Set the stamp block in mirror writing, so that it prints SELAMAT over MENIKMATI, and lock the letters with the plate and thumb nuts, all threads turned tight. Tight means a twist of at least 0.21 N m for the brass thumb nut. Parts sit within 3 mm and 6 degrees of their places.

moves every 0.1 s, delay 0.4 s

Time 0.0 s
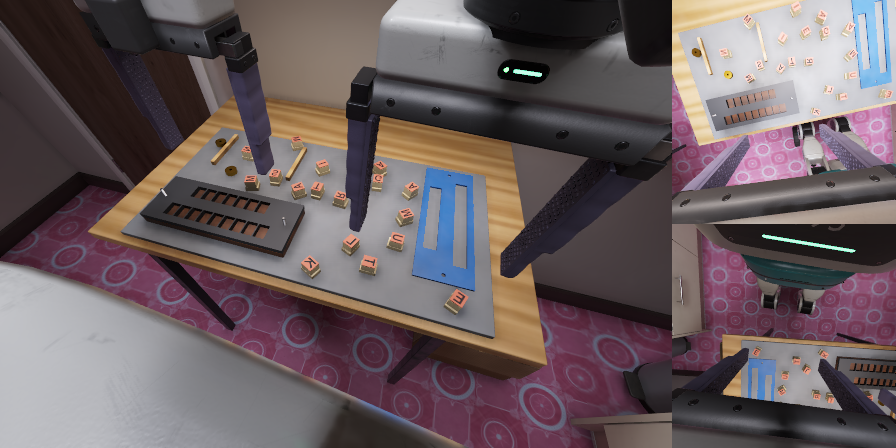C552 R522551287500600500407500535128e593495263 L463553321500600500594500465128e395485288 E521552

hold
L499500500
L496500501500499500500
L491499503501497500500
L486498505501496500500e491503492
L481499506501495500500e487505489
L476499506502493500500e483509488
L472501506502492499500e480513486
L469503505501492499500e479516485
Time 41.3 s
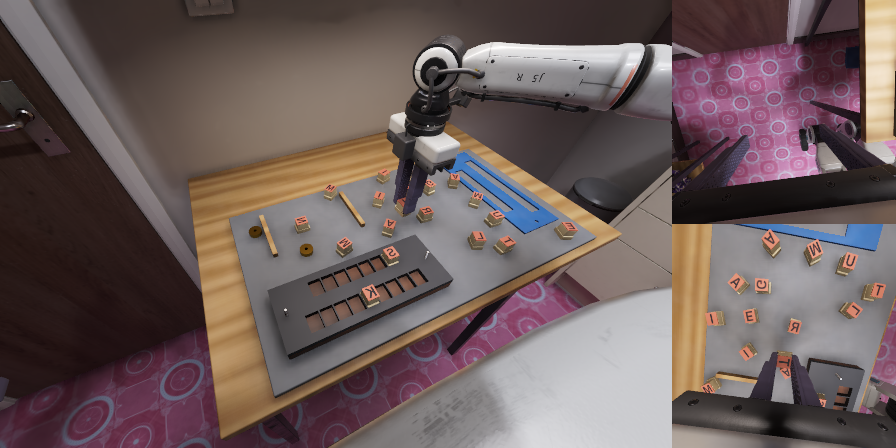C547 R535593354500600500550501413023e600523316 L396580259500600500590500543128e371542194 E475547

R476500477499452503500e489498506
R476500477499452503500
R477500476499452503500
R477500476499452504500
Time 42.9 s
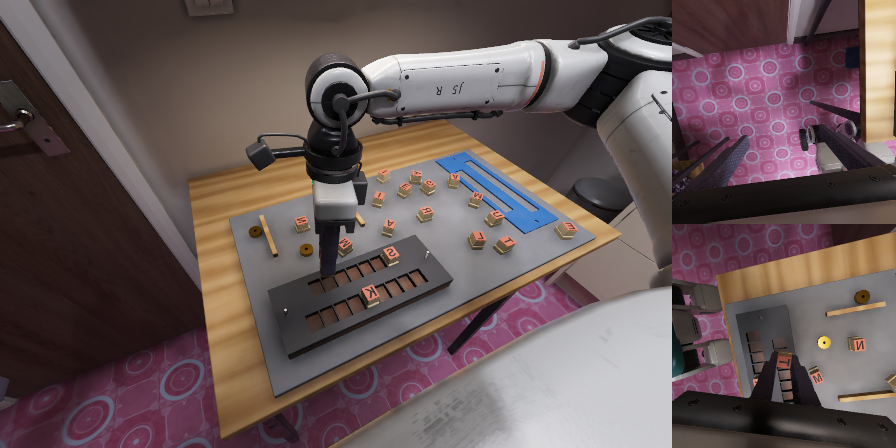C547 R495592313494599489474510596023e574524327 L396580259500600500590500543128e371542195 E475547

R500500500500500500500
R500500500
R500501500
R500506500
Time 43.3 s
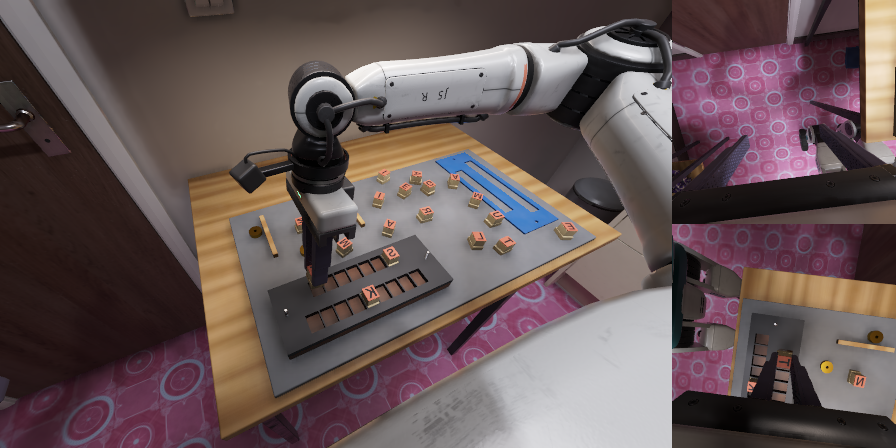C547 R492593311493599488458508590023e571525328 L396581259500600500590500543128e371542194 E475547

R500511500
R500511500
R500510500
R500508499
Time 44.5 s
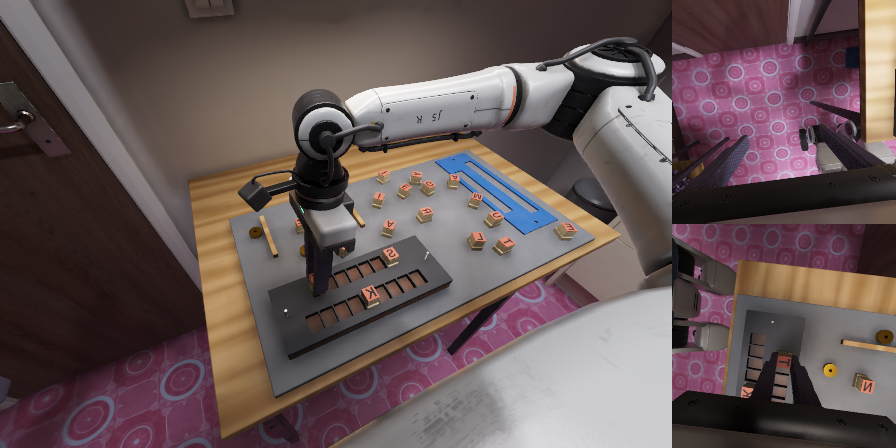C547 R492600312494599488458508590023e571528328 L396581259500600500590500543128e371542194 E475547

R499504500505500498500
R499502500503500499500
hold
R499501500500500500500
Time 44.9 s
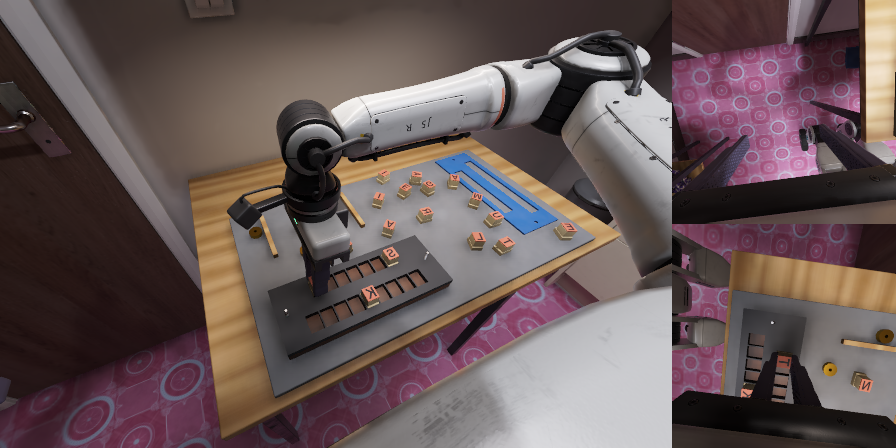C547 R492601311499600497458502591023e567527329 L396581259500600500590500543128e371542194 E475547

hold
R500500500
hold
hold
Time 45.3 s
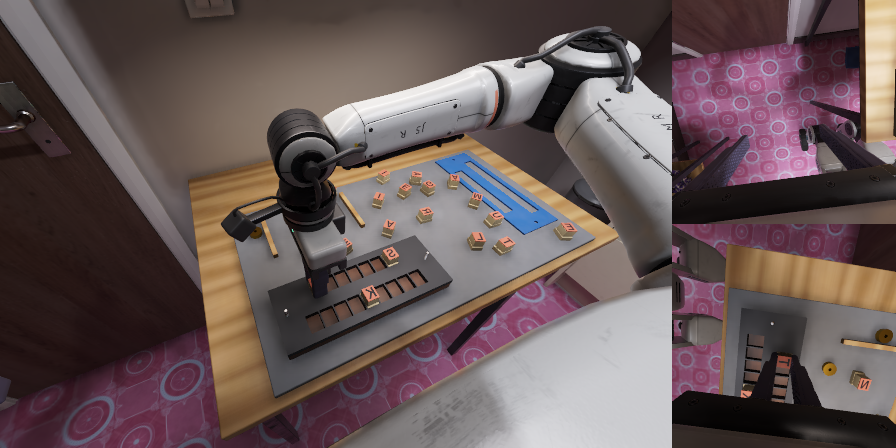C547 R492602311500600500458500591023e564526329 L396581259500600500590500543128e371542194 E475547

hold
R500500500500500500512
hold
hold
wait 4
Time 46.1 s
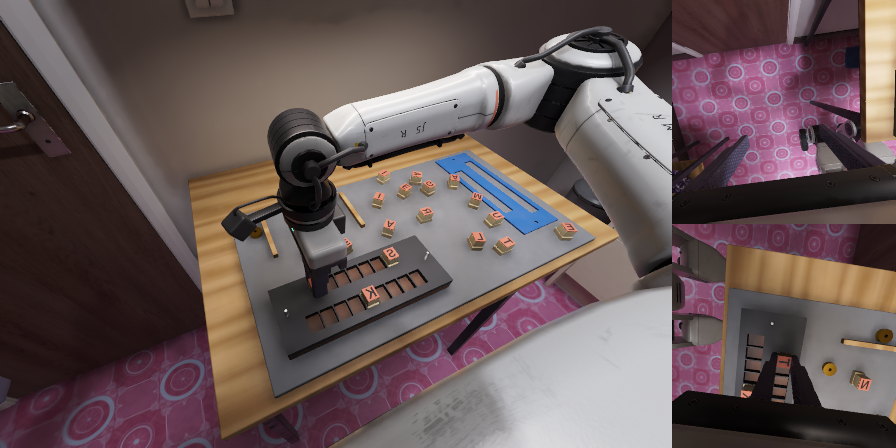C547 R492602311500600500458500591023e565526329 L396581259500600500590500543128e371542194 E475547

R500493500
R499485500
R498485504500495500503
R497490511500488500500
R495495523500476500500
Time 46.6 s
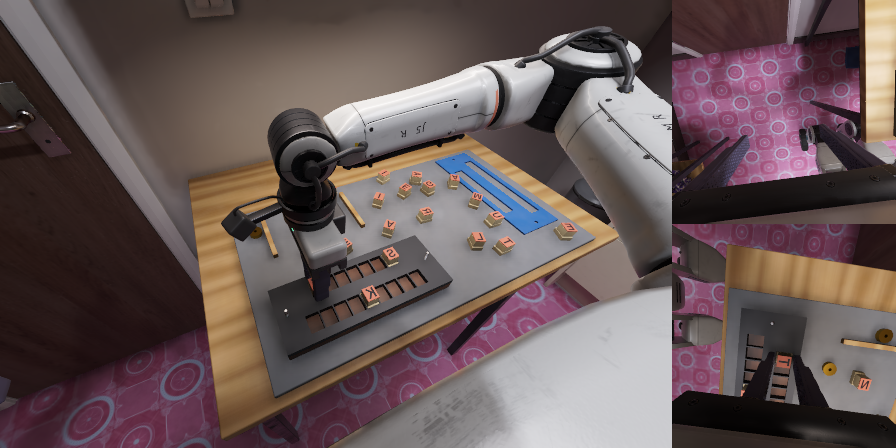C547 R492602311500600500459500591035e565525329 L396581259500600500590500543128e371542194 E475547

R492498534500463500500
R490500539500457500503
R490500540500455500500
R490500540501455500500
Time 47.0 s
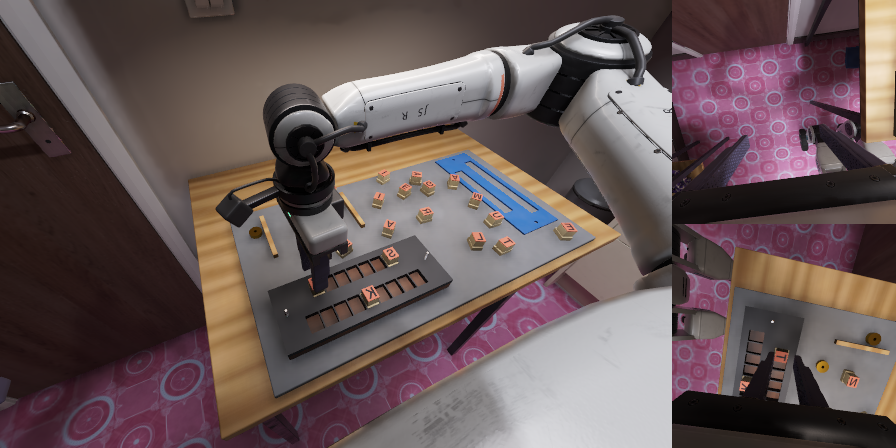C547 R491596315500600500446500584035e565524329 L396581259500600500590500543128e371542194 E475547

R490501539501455500500e486502501
R490501538501457500500e486499500
R491502535501460500500
R493502527501469500500
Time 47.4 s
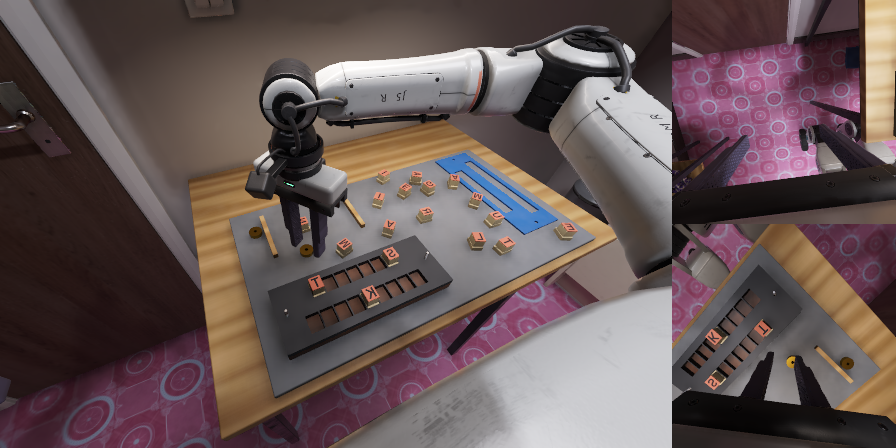C547 R487596332500600499406500534038e561527329 L396581259500600500590500543128e371542194 E475547

R496502517501480500500
R498501508501490500500
hold
hold
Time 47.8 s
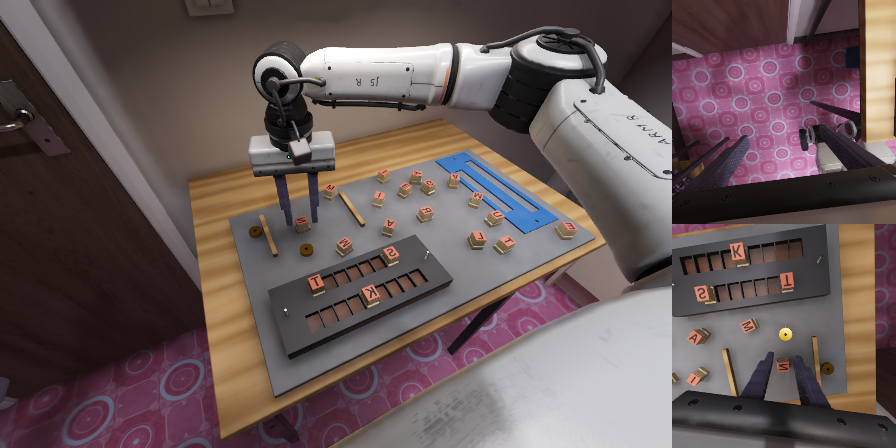C547 R483596346500600500402500479038e556526329 L396580259500600500590500543128e371542194 E475547

R500507501
R500514501
R500517500
R500516500
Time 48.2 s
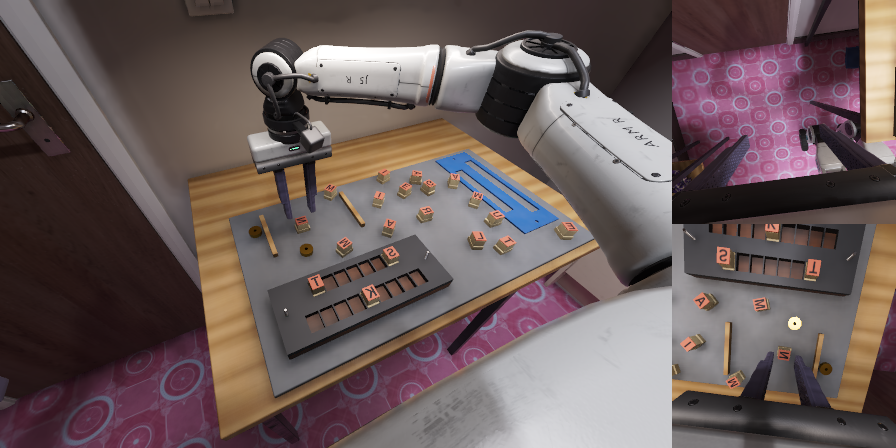C547 R482596351501600500408501461038e554527329 L396580259500600500590500543128e371542195 E475547

R500513500
R501509500
R500504500
R500501500
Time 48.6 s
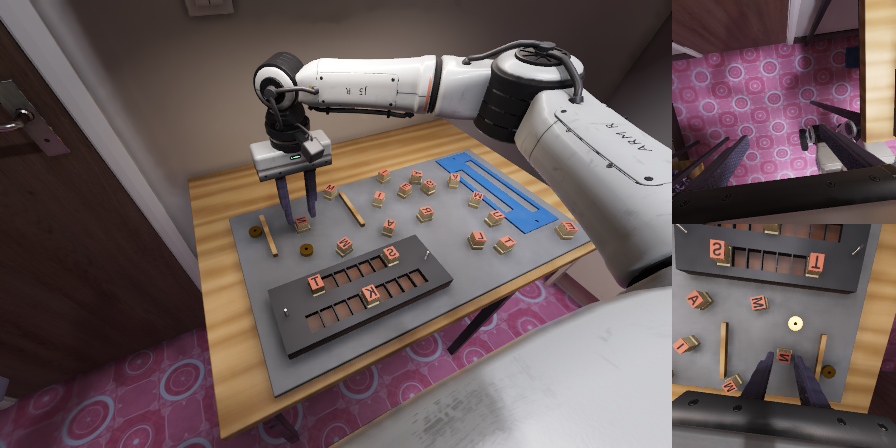C547 R482602351500600501408501461038e553530329 L396580259500600500590500543128e371542195 E475547

hold
R500500500500500501462
hold
hold
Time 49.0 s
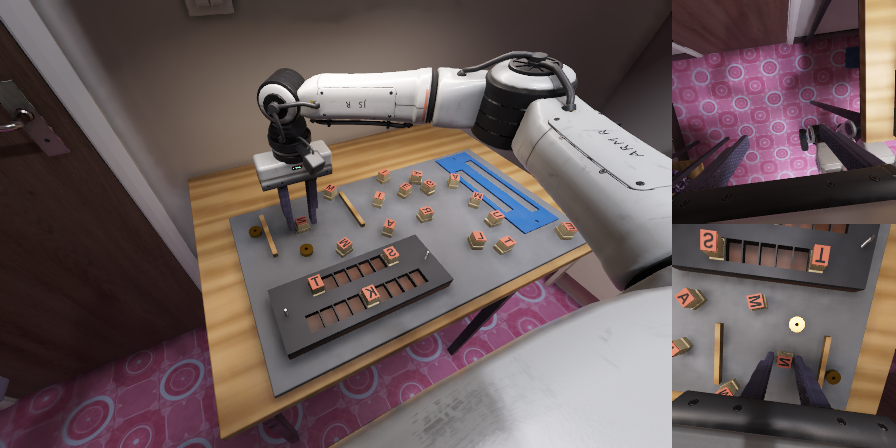C547 R482605351500600501408501461038e554532330 L396580259500600500590500543128e371542195 E475547

hold
hold
hold
hold
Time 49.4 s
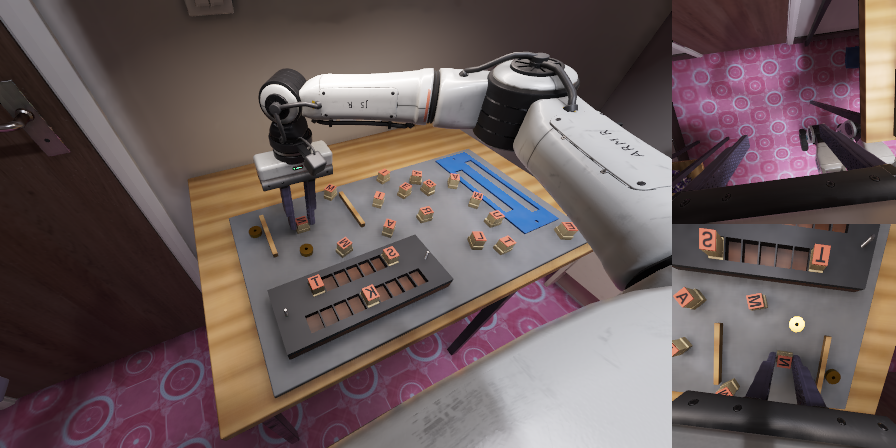C547 R482605351500600501408500461023e554532330 L396580259500600500590500543128e371542195 E475547

hold
R500486500
R501472499500501500500
R506469494499506500500
R514475487498514500500
R528485476497527500500
R539494465496538501500
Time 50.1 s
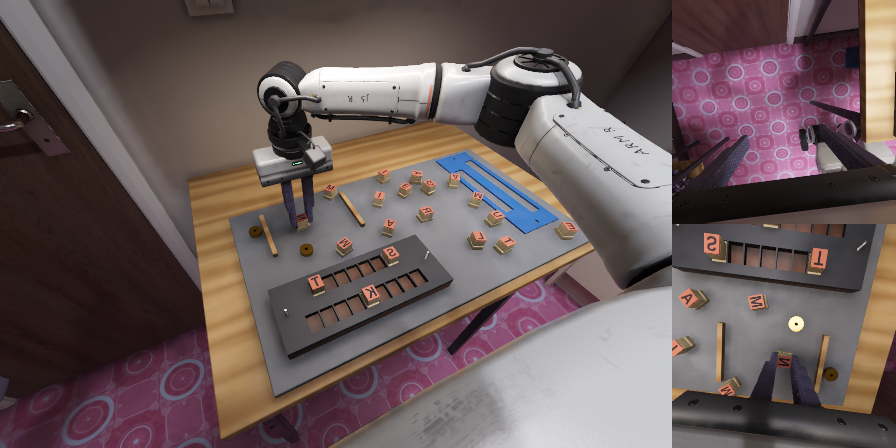C547 R482599351499600501408500461023e555529329 L396580259500600500590500543128e371542194 E475547

R544499460495543500500
R545500459494545499500e551498488
R544500460494545499500e550498484
R544501460494544499500e549501480
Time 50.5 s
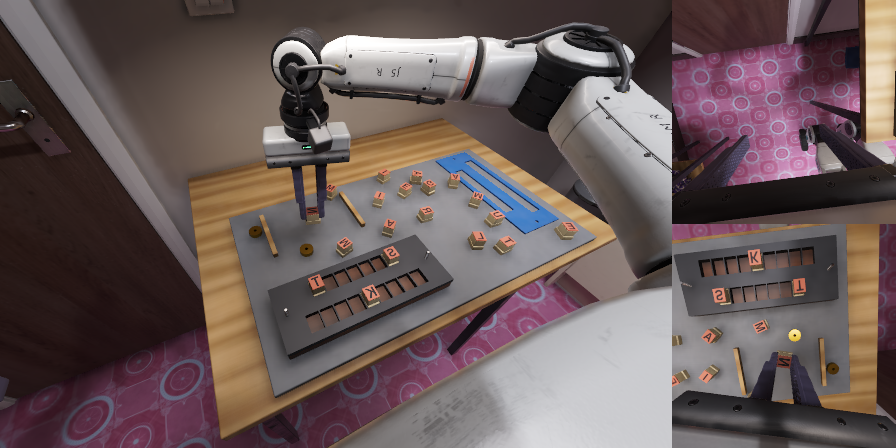C547 R494592341498600498400498499023e569526328 L396580259500600500590500543128e371542194 E475547

R543502462493542498500e547503477
R538502465493538497500
R528502474495528497500
R517502484497517498500
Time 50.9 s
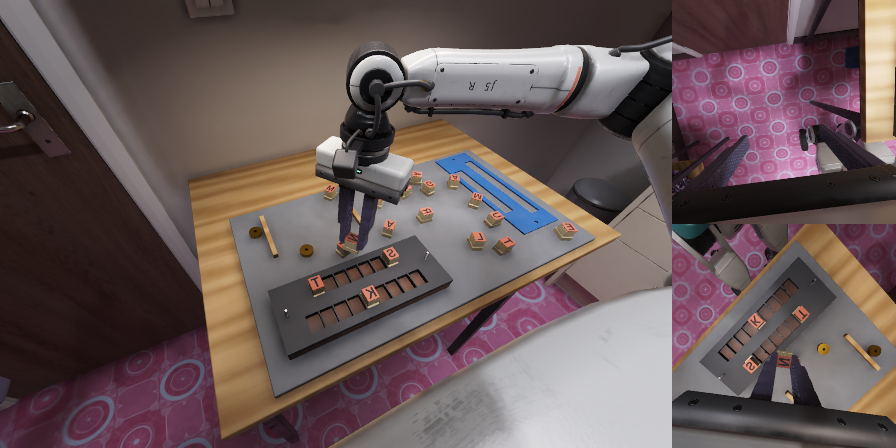C547 R513592323495600493422500563023e592526321 L396581259500600500590500543128e371542194 E475547

R507501493498508499500
hold
hold
R500506500
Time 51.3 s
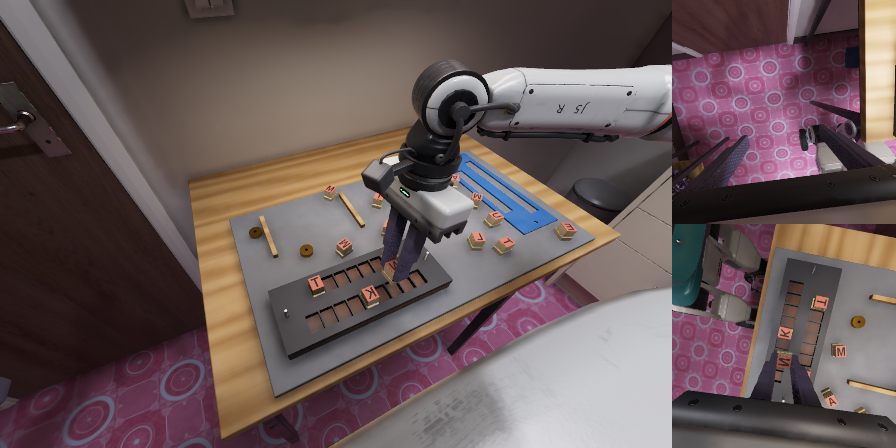C547 R526593312494599489456507590023e605528313 L396581259500600500590500543128e371542194 E475547

R500512500
R500512500
R500510500
R500507500
